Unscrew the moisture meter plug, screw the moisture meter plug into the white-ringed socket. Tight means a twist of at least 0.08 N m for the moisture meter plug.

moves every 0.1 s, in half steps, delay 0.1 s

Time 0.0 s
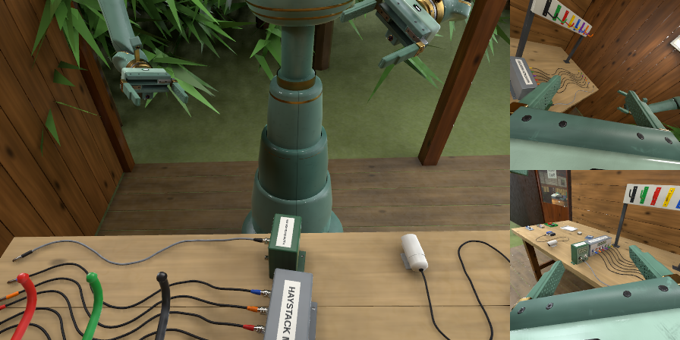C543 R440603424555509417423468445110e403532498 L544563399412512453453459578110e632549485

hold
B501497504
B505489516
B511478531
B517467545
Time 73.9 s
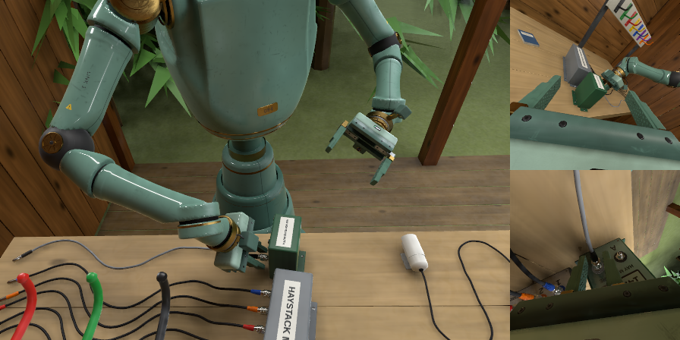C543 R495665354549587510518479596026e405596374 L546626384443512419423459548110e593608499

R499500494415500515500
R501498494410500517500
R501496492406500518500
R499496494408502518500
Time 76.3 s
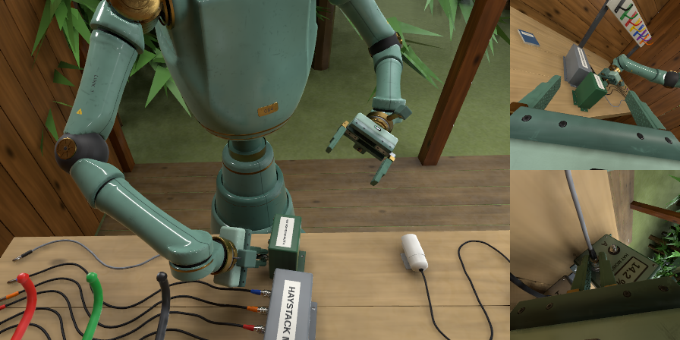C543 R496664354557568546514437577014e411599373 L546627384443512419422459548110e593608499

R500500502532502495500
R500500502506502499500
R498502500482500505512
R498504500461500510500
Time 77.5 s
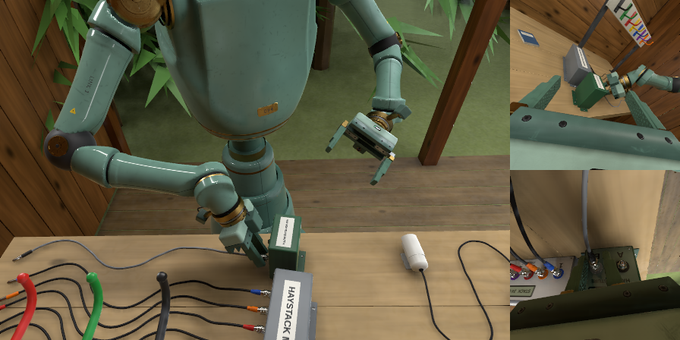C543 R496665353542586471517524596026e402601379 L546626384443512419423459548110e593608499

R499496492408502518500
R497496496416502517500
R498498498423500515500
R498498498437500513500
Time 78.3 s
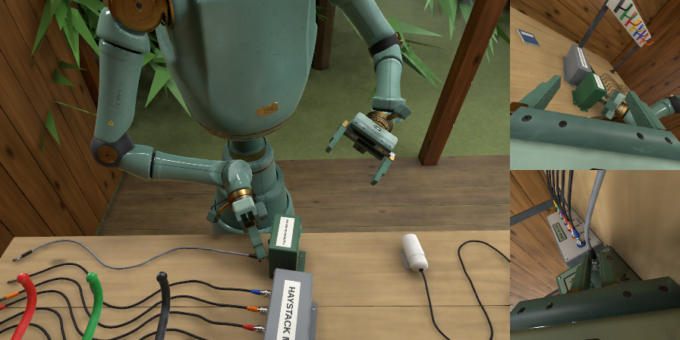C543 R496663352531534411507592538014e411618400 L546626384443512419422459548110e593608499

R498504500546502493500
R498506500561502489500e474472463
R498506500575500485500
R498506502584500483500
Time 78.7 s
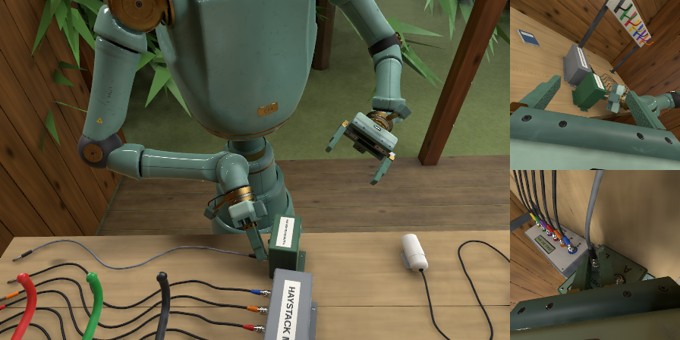C543 R496664352534563430513571569014e407615395 L546626384443512419422459548110e593608499

R499508504588502483500
R499506504588502483500
R499506506586504483500
R499504506583504486500
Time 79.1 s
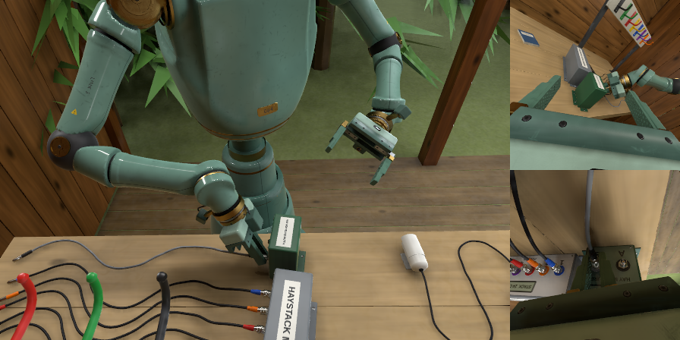C543 R496664353545588483517510598014e402602381 L546626384443512419422459548110e593608499

R499504504579504486500
R499502504579504486500
R499500504573504487500
R499500504565504488500
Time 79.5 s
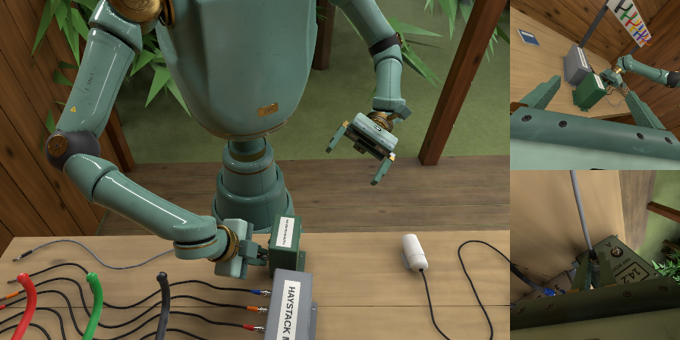C543 R496664354555576535515450585014e407598373 L546627384443512419422459548110e593608499

R500500502549502491500
R500500502534502495500
R500500502520500497500
hold
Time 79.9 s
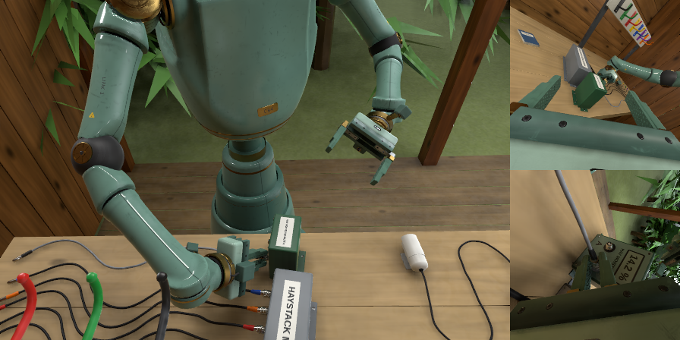C543 R496664354560556557512423563014e418601371 L546626384443512419422459548110e593608499

hold
hold
R498500500488500504512
R498502500475500506500
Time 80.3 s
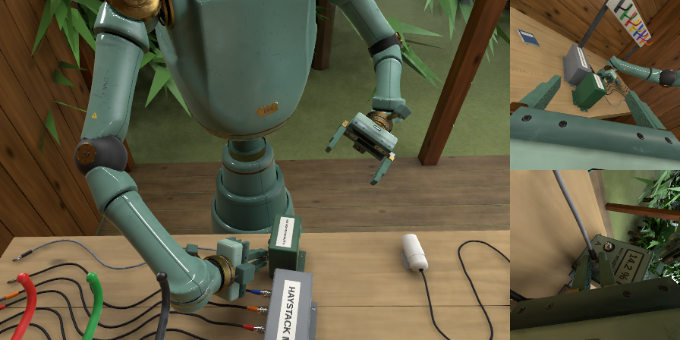C543 R496664354560556558511423563014e420601371 L546626384443512419422459548110e593608499

R498502500459500510500
R500502498445500512500
R498502498431500514500
R498502498421498516500
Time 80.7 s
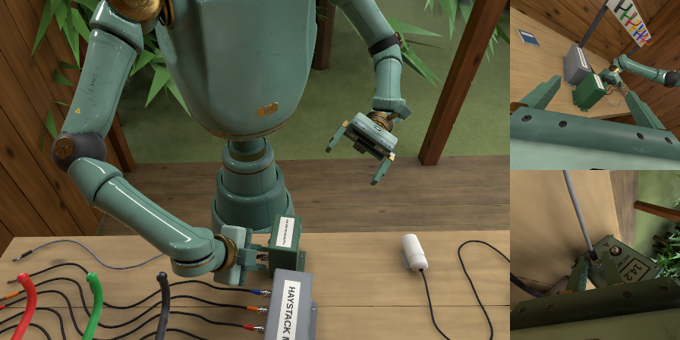C543 R496665354554577535517450585026e410598372 L546626384443512419422459548110e593608499

R499498496419498516500e464498519
R501498496421498514500
R501498494417498514500
R501500494412500517500
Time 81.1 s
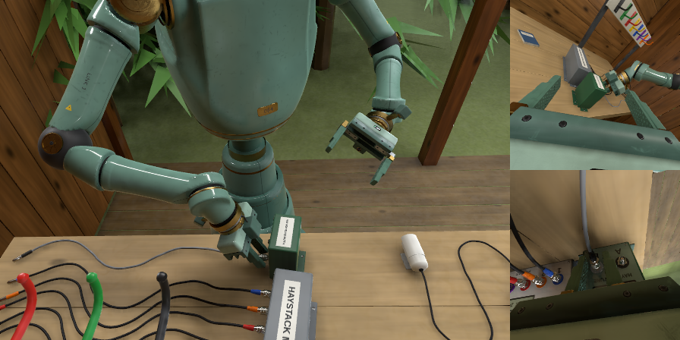C543 R496665353545588485518508598026e402598376 L546626384443512419422459548110e593608499

R499498492408502518500
R499496494408502518500
R497496496414502517500
R497496496423500515500
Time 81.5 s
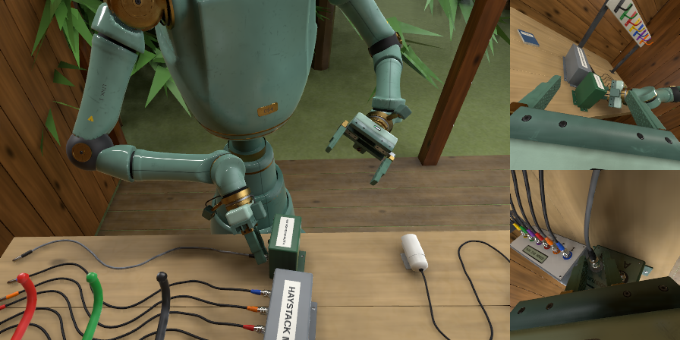C543 R496664352535565432514568572026e405610389 L546626384443512419422459548110e593608499

R498498498437500513500
R500498500453502511500
R498500500475502506474
R498500500500500500500e501498494
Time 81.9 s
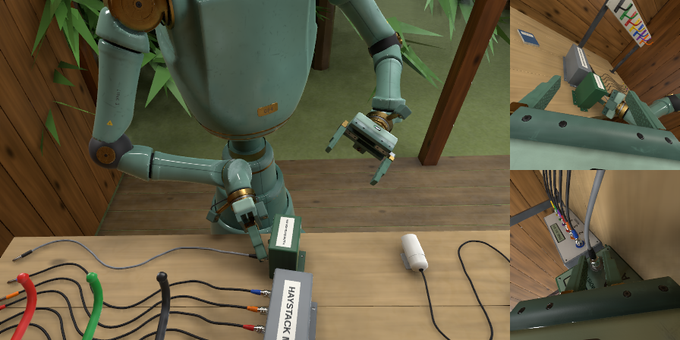C543 R496663352531535412507592539026e411617398 L546626384443512419422459548110e593608499

R498502500526500496500e487486482
R498504500545500491500
R498506500561502489500
R498506502575502487500e473462451
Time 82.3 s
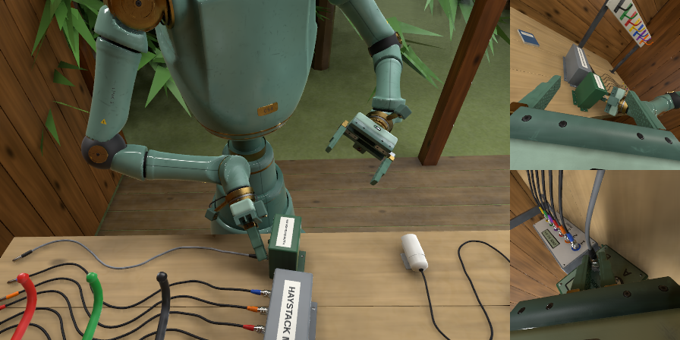C543 R496663352533553422511580559014e409615396 L546626384443512419422459548110e593608499

R498506502584500483500
R499508504588502481500
R499506506588502483500
R499506506583502484500
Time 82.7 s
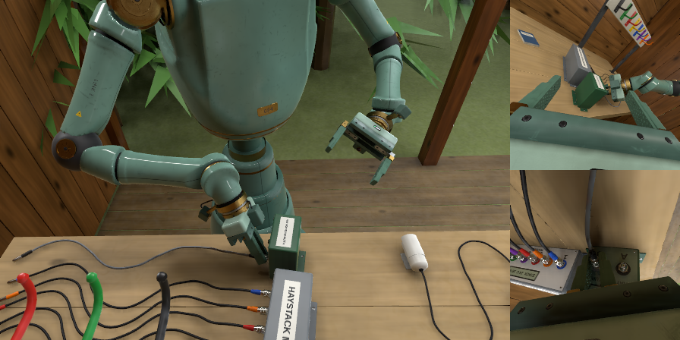C543 R496664353542585469517527595014e403604383 L546626384443512419422459548110e593608499

R499504504579504486500
R497504505579504486500e523494480
R499504504581504486500
R499502504575504487500
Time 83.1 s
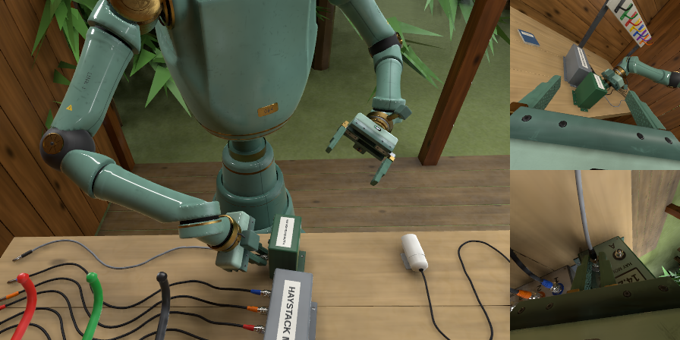C543 R496664354552582523516464592014e405597374 L546627384443512419422459548110e593608499

R501500504565504490500
R501500504549502493500
R500500502533502493500
R500500502510500499500
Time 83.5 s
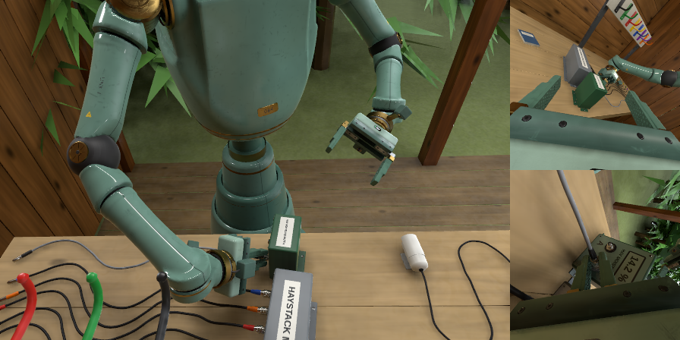C543 R496664354559559555512426566014e417600372 L546626384443512419422459548110e593608499

R500502502488500504512
R498504500467500509500
R498504498449500512500
R497502496433500514500
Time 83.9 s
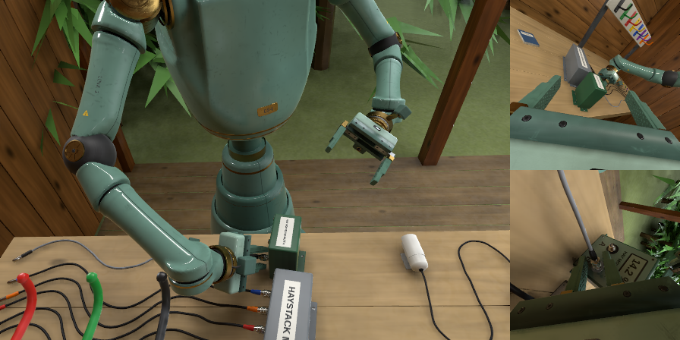C543 R496664354557568546515437576026e415600372 L546626384443512419422459548110e593608499

R498502498423500515500e446486516
R498500498419498516500
R500500498417498516500
R501498496416498517500
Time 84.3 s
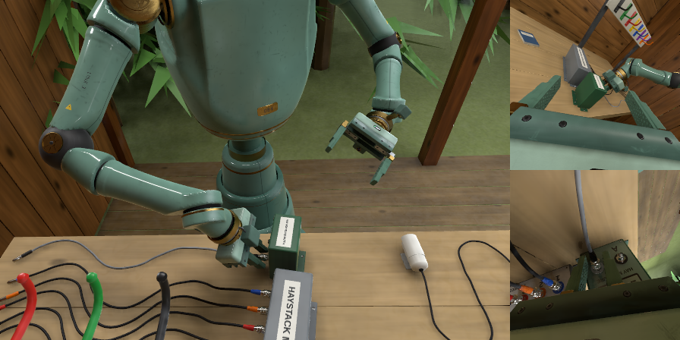C543 R496665354547588501519489598026e404597375 L546626384443512419422459548110e593608499

R501498494412498517500e503556558
R499498492408500518500
R497498494408502518500
R499496494412502517500
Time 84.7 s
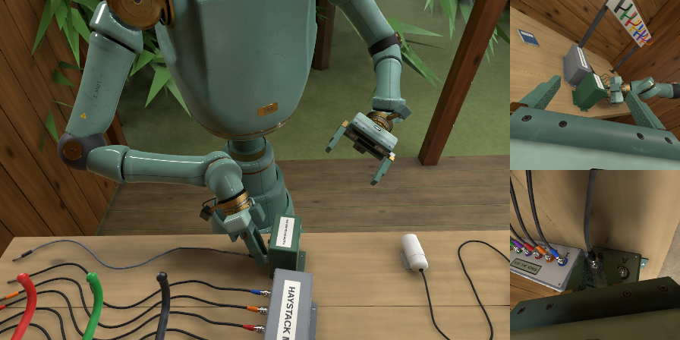C543 R496664352538575446515553584026e404607386 L546626384443512419422459548110e593608499

R499496496421502516500e530544550
R498498500433500514500
R498498500451500509500
R498498500471500506474
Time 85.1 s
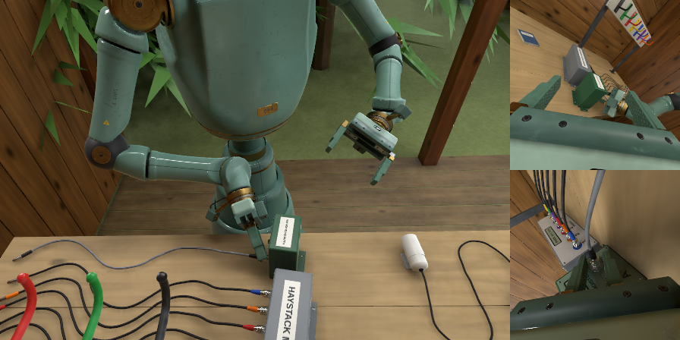C543 R496664352532541414508589545026e409616397 L546626384443512419422459548110e593608499

R498500500496502501500
R500502500520502497500
R500504500541500492500
R500504500559500489500
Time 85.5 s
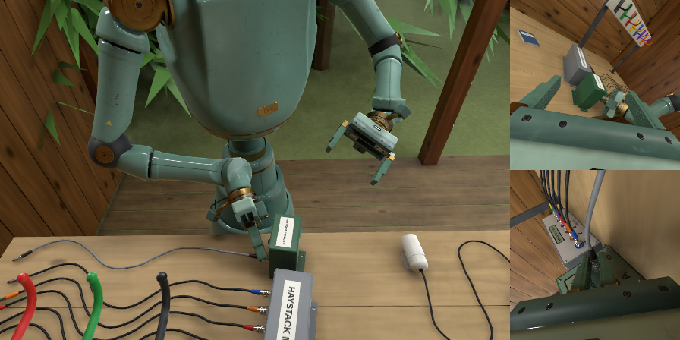C543 R496663352531543415509588547014e410617398 L546626384443512419422459548110e593608499

R498506500573500487500e473462451
R498506502581502484500
R499508504586502481500
R499506506590502481500
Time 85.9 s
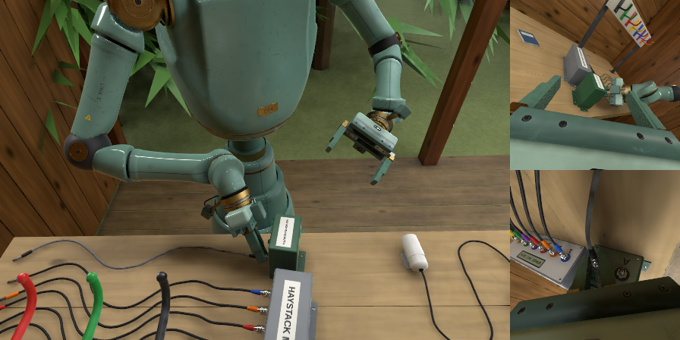C543 R496664352538578451516547587014e404609389 L546626384443512419422459548110e593608499

R499506506586502483500
R499504506583504486500
R499504504581504486500e524488474
R499504504583504486500
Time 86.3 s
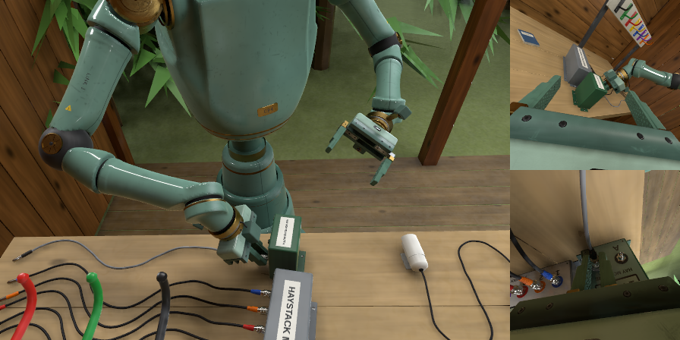C543 R496664353549587508517481597014e403598376 L546627384443512419422459548110e593608499

R501502504577504487500e553520490
R501502504567504488500
R501500504551502490500
R501500504536502495500
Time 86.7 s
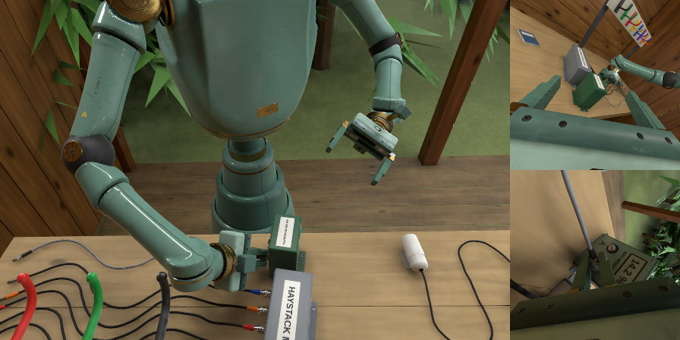C543 R496664354558564551513431572014e414601373 L546626384443512419422459548110e593608499

R500500502520500497500
R500500502508500499500
hold
hold
